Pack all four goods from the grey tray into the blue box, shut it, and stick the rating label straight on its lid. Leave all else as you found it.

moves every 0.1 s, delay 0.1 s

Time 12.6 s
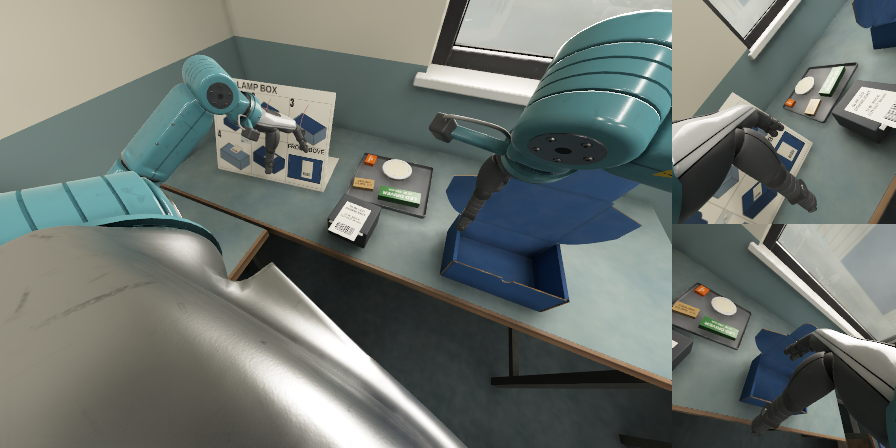C554 R559568311500600500567500574096t515488623i521606624m504606625e598523245 L471591368500600500433500426096t515512623i521394624m504394625e404577312 E542554

hold
E490498
E465493
E432487
E402482
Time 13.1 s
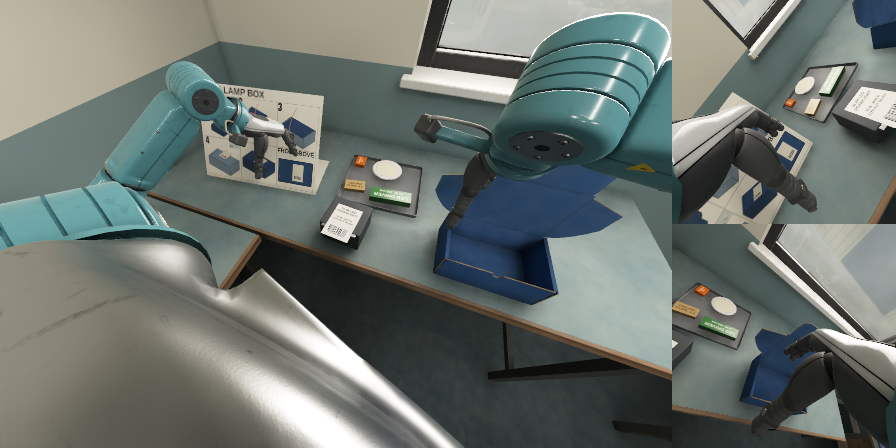C553 R552569315500600500561500579096t515488623i521606624m504606625e597523253 L460591365500600500439500421096t515512623i521394624m504394625e398577303 E537553

E384478
E384478
E401481
E434488
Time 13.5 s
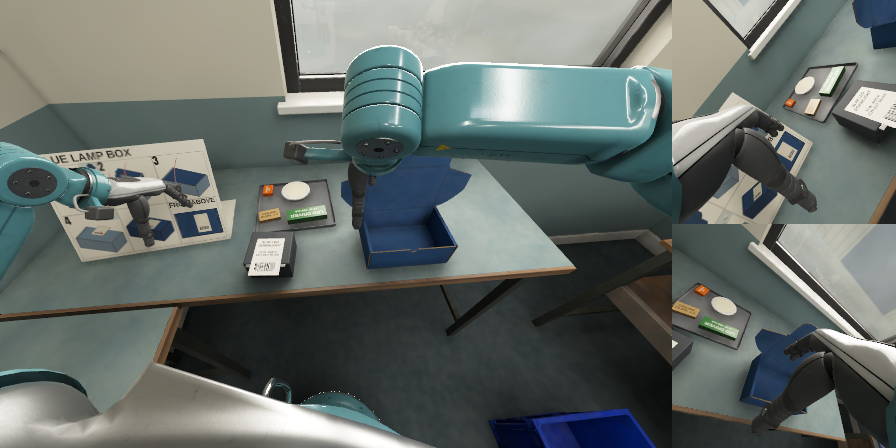C548 R508570328500600500517500599096t515488623i521606624m504606625e577524294 L404593329500600500483500401096t515512623i521394624m504394625e377578246 E510548

hold
hold
hold
hold
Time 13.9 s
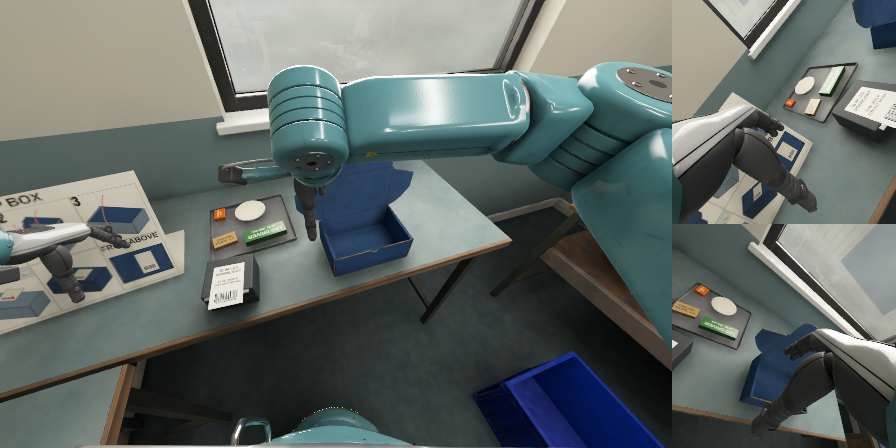C546 R492571327500600500500500600096t515488623i521606624m504606625e565525305 L389594311500600500500500400096t515512623i521394624m504394625e377579224 E500546

hold
hold
R509486497 L512503507
R518471495 L524506515
R524461493e523470489 L529506518
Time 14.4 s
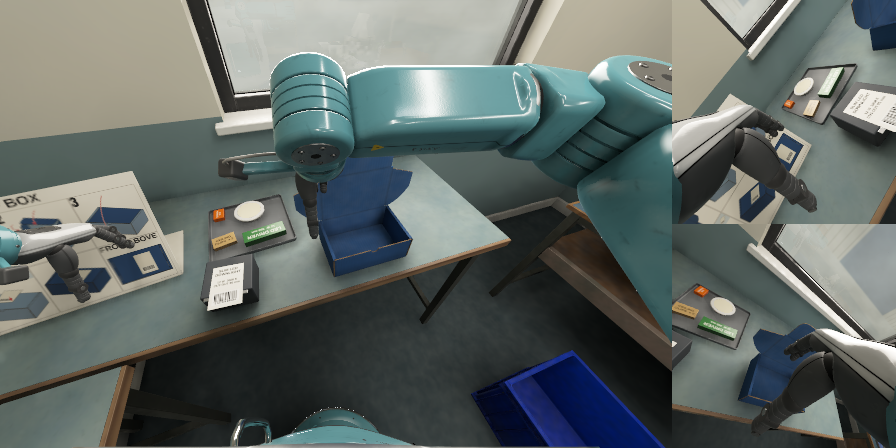C546 R494567327500600500500500600096t515488623i521606624m504606625e567524305 L392595313500600500500500400096t515512623i521394624m504394625e377579225 E500546

R526458492e525467486 L525506516
R526455492e526472485 L515504509
R527455492e524477485
R527456492e524473480
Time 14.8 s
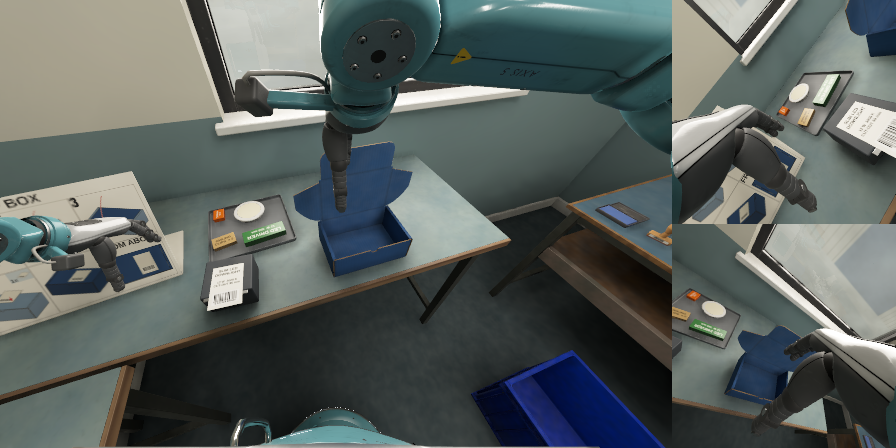C546 R505549323500600500500500600096t515488623i521606624m504606625e577512300 L400597318500600500500500400096t515512623i521394624m504394625e374575232 E500546

R527455492e523473478
R527455492e521474476
R527456492e520475475
R527457492e518476473
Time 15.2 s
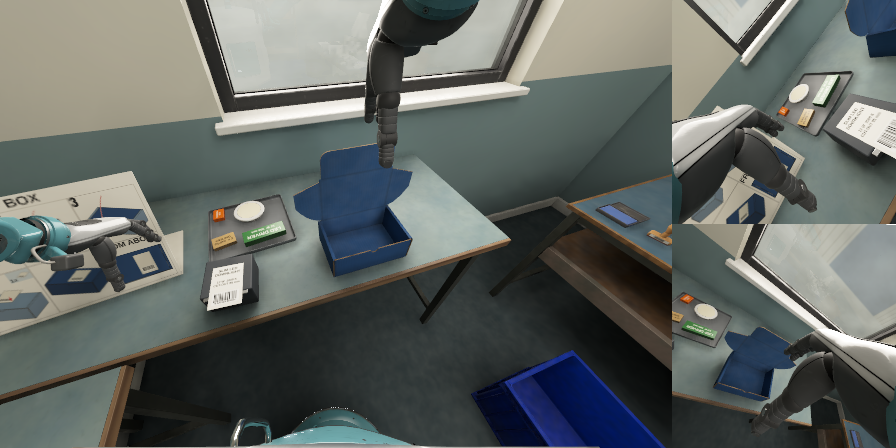C546 R517529320500600500500500600096t515488623i521606624m504606625e587501291 L400597318500600500500500400096t515512623i521394624m504394625e374575231 E500546

R526458493e515479474
R522463494e511485479
R518470495e508488483
R511482497e504492489
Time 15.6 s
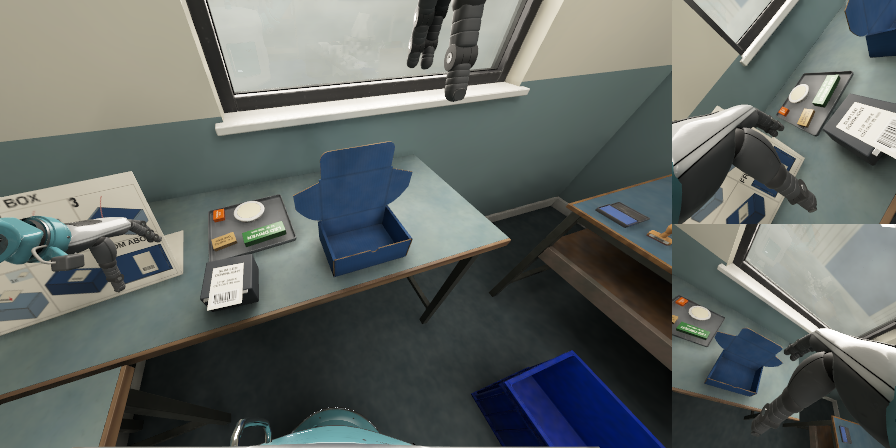C546 R527513317500600500500500600096t515488623i521606624m504606625e594492280 L400597318500600500500500400096t515512623i521394624m504394625e374575232 E500546

hold
hold
hold
hold
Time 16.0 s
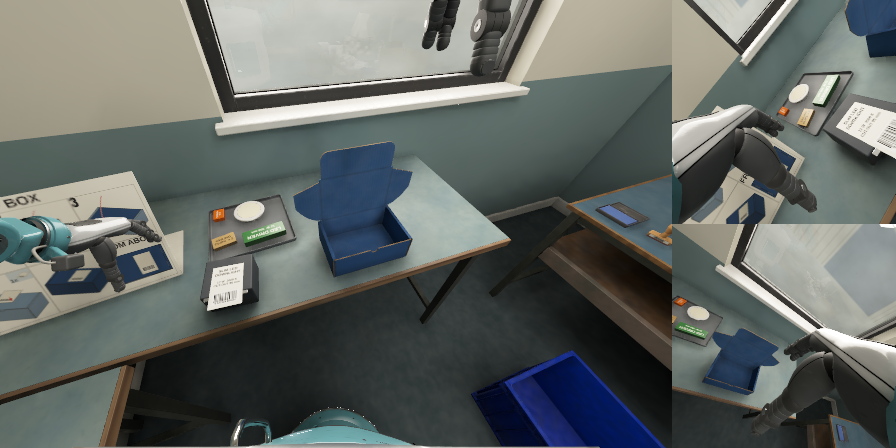C546 R529510316500600500500500600096t515488623i521606624m504606625e595490277 L400597318500600500500500400096t515512623i521394624m504394625e374575231 E500546

B501500500
B508499502
B521499504
B536498507
B548497510
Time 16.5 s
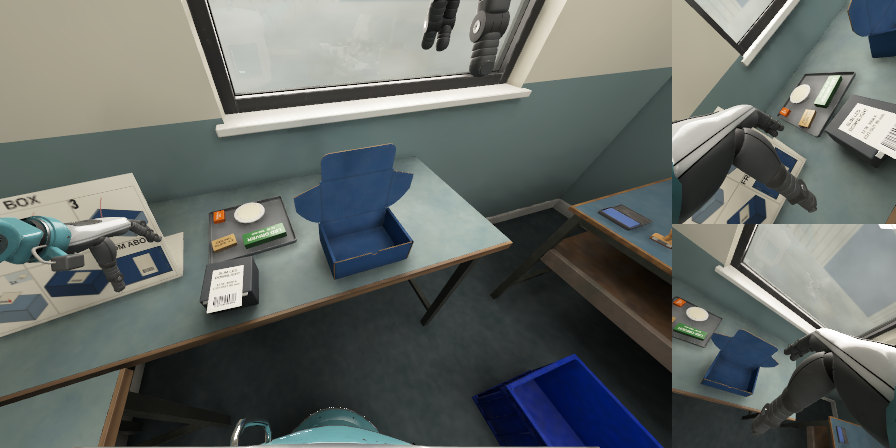C546 R529510317500600500500500600096t515488623i521606624m504606625e595490278 L400596319500600501500501400096t515512623i521394624m504394625e374575233 E500546

B555497511
B556497511
B553497511
B545497510
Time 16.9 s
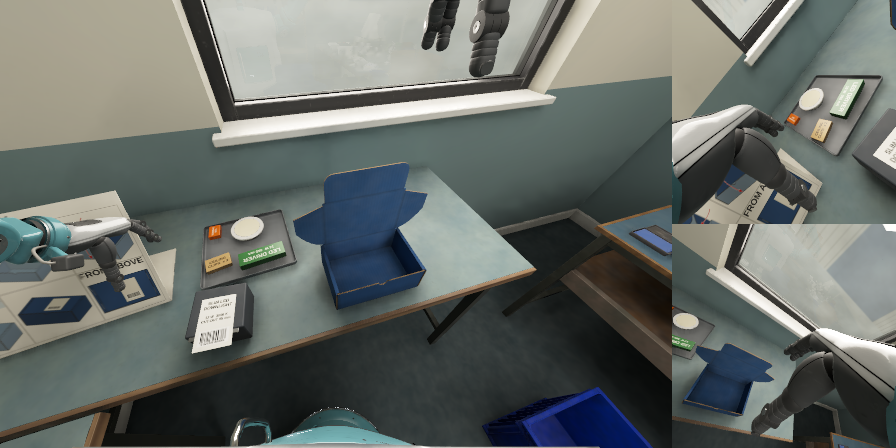C546 R529510317500600500500500600096t515488623i521606624m504606625e595490277 L400597318500600500500500400096t515512623i521394624m504394625e374575231 E500546

B534498507
B520499504
hold
hold
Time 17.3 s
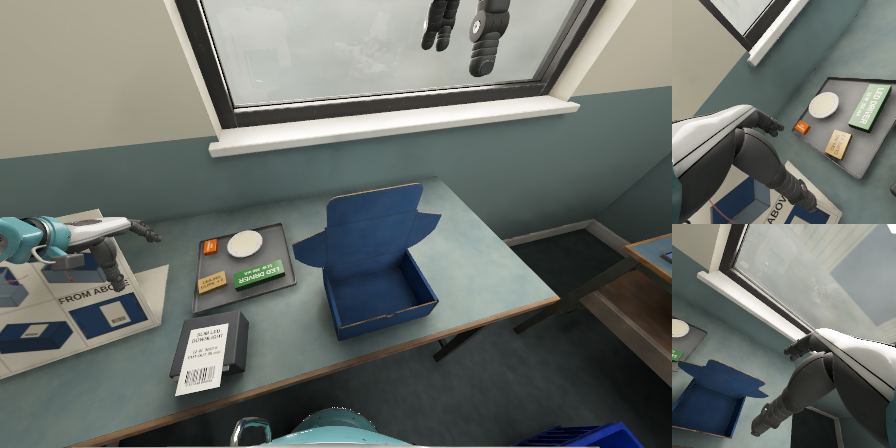C546 R529510316500600500500500600096t515488623i521606624m504606625e595490276 L400597318500600500500500400096t515512623i521394624m504394625e374575231 E500546

hold
hold
hold
hold
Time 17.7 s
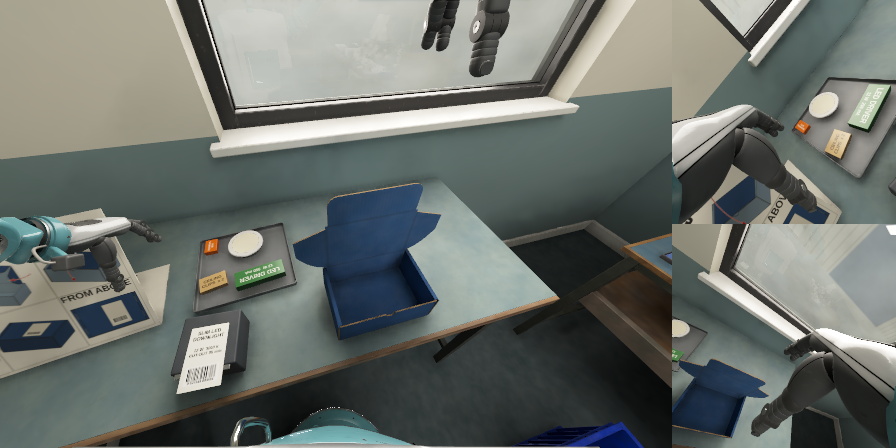C546 R529510316500600500500500600096t515488623i521606624m504606625e595490277 L400597318500600500500500400096t515512623i521394624m504394625e374575232 E500546

hold
hold
hold
L504506505500497501500
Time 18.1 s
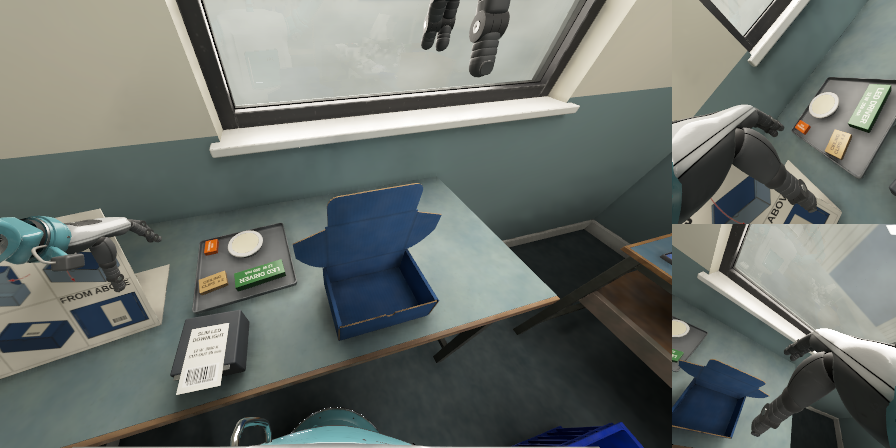C546 R529510317500600500500500600096t515488623i521606624m504606625e595490277 L400597318500600500500500400096t515512623i521394624m504394625e374575232 E500546

L509513510500493502500t500498501i500502501m500503500
L513523513499489503500t500497501m500501500
L515531515499485504500t500488503i500507502m500504501
L517531516499484506500t500497501i500503501m500504500
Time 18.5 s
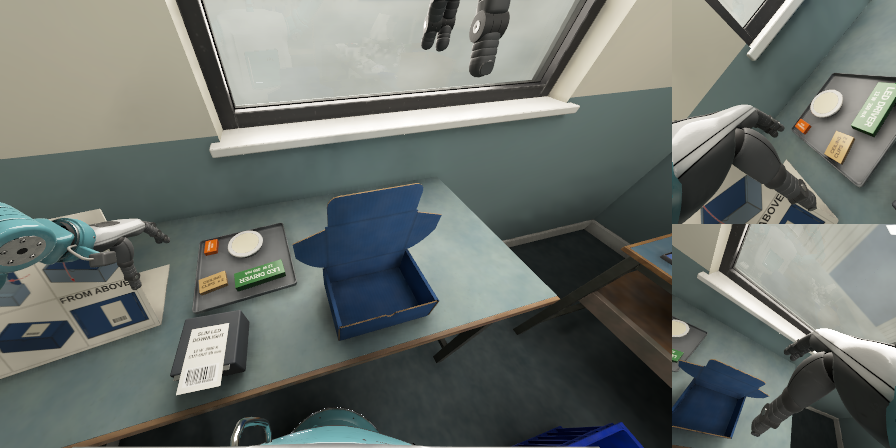C546 R529510317500600500500500600096t515488623i521606624m504606625e595490277 L403602322497600499509499400096t515510624i521396625m504395625e374575236 E500546

L520528515498484507500t500494500i500507500m500510500
L522527515498484507500t500492499i500510499m500511499
L522527514498485507500t500491499i500510499m500511500
L519527510498489506500t500498499i500503499m500505500
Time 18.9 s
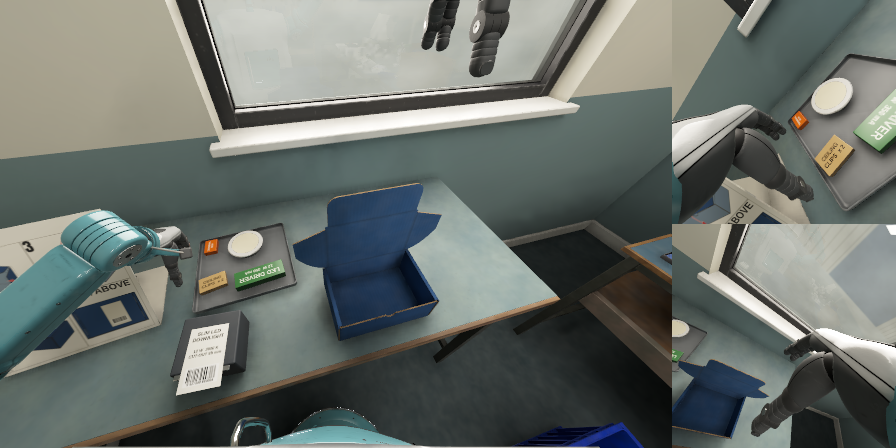C546 R529510316500600500500500600096t515488623i521606624m504606625e595490277 L411615328489599495533499406082t515501625i521405626m504405625e384586250 E500546

L514525506499493505500t500499500i500501500m500501500
L507516503t500498500i500501500m500501500
L502506501
hold
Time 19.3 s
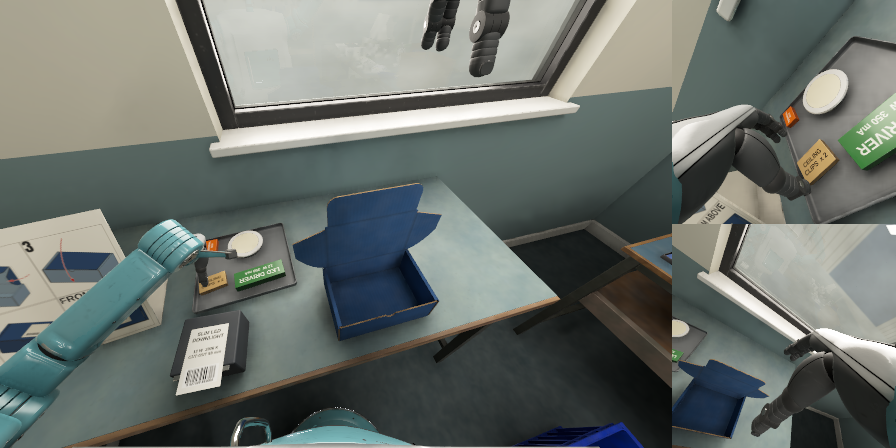C546 R529510316500600500500500600096t515488623i521606624m504606625e595490277 L417624331483598491544500410073t515497624i521410625m504409625e393593256 E500546

Lm500501500
L499502500t500497500i500503500m500503500
L499514500t500496500m500501500
L499526500t500492500i500506500m500502500
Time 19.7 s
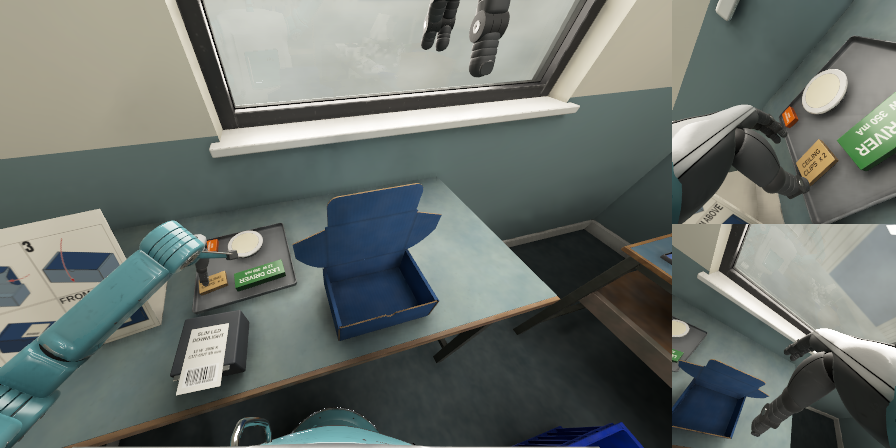C546 R529510317500600500500500600096t515488623i521606624m504606625e595490277 L417625331483598491544500410069t515495624i521411625m504411625e393594256 E500546

L499530500t500497500i500503500m500504500
L499528500t500497500i500503500m500502500
L500524500t499500500m500502500
L500518500m500502500
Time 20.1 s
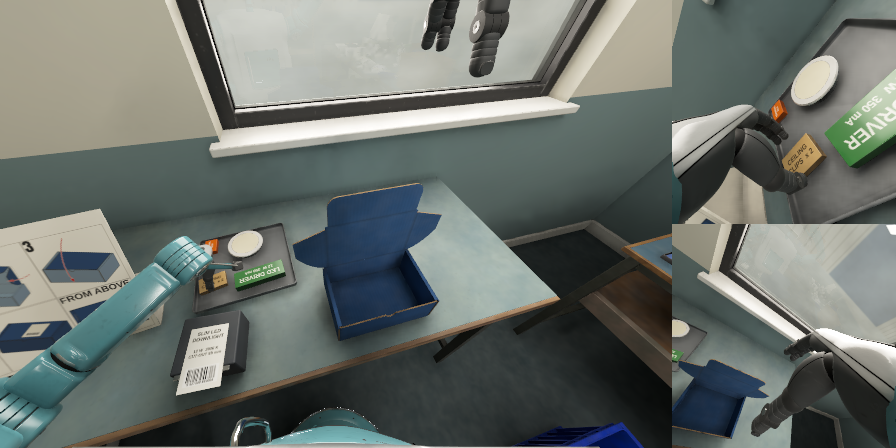C546 R529510317500600500500500600096t515488623i521606624m504606625e595490277 L416636331483598491544500410059t516489624i521416625m504415625e395596253 E500546

L500511500t500501500
hold
Lt500495500i500505501m500505500
Lt500490500m500510500
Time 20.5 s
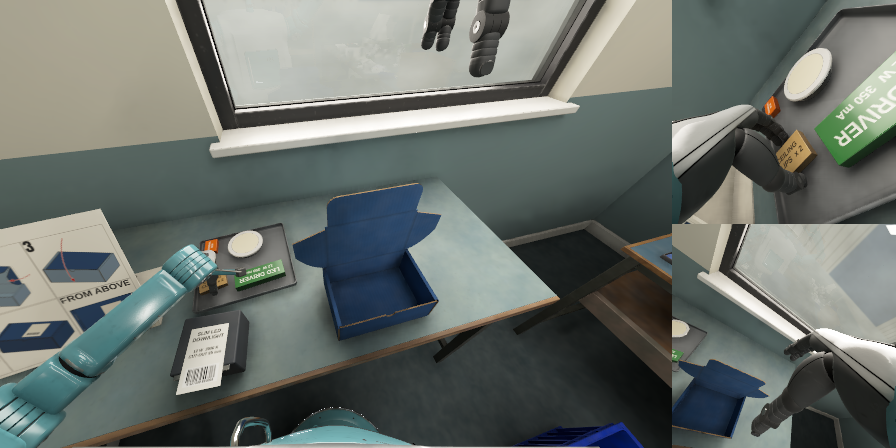C546 R529510317500600500500500600096t515488623i521606624m504606625e595490277 L416641332483598492544501410058t515490624i521417625m504416625e395597252 E500546

Lt500495500m500505500
Lt500496500i501505500m500505500
Lt500497500m500503500
hold
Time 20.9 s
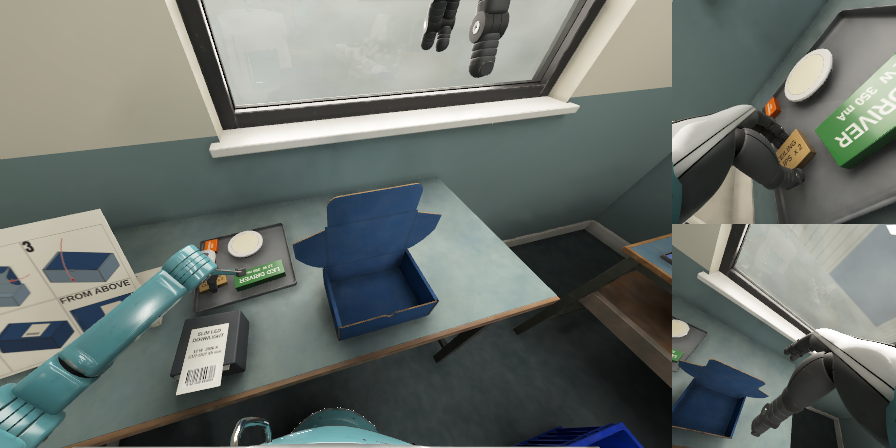C546 R529510317500600500500500600096t515488623i521606624m504606625e595490277 L416641332482598493544501410047t515483624i520419626m504424625e395597252 E500546

Lt500501500m500501500
Li500505500
hold
Lt500498500i500501500
Lt500494499i500503499m500503499
Lt501490499i500506499m500504499
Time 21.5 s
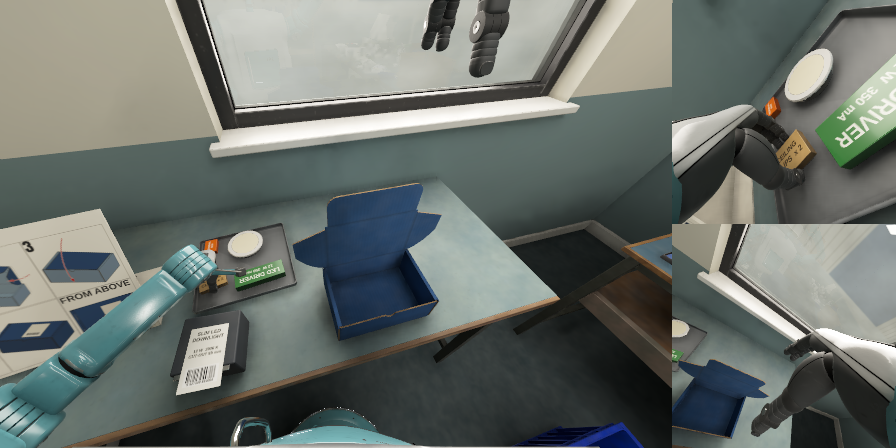C546 R529510317500600500500500600096t515488623i521606624m504606625e595490277 L416641332482598493544501410046t515484625i521420626m504425626e395597252 E500546

Lt501489498i500508499
Lm500505499
Lt500490499m500507499
hold
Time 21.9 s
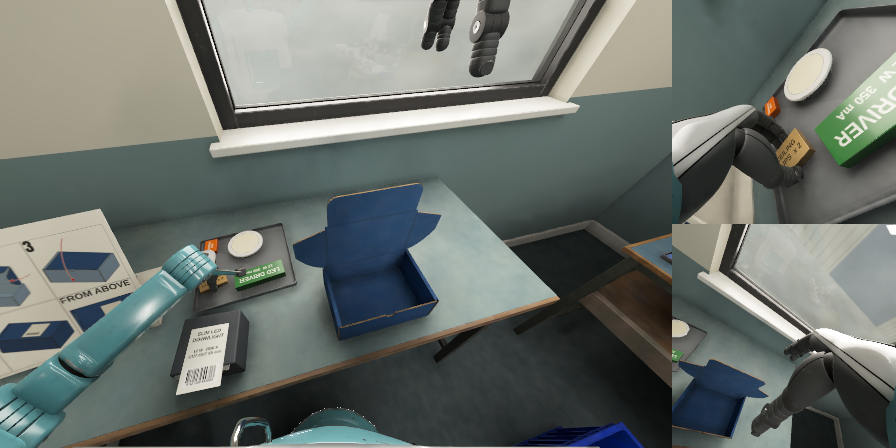C546 R529510317500600500500500600096t515488623i521606624m504606625e595490277 L416641332483598493544501410041t516480624i520423625m504425626e395597252 E500546

hold
L503488498
L506472497498503499500
L511458496497509498500t499494499i501502500
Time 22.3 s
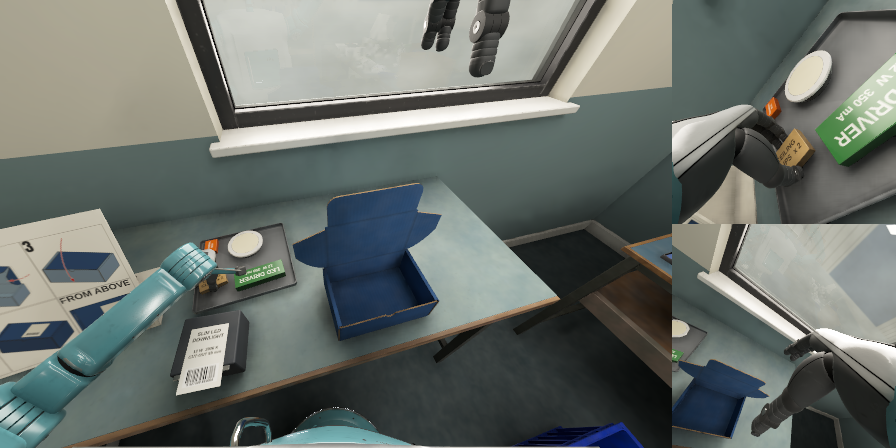C546 R529510317500600500500500600096t515488623i521606624m504606625e595490277 L417637331483598492544500410040t516480624i520424625m504425626e395597252 E500546

L517454494495515496500t499495499i501501500m500505498
L521456492495518495500t499496499i501500500e490484513
L521460492495519495500t499495499
L522464491495519495500t500492499i500502500m501505499
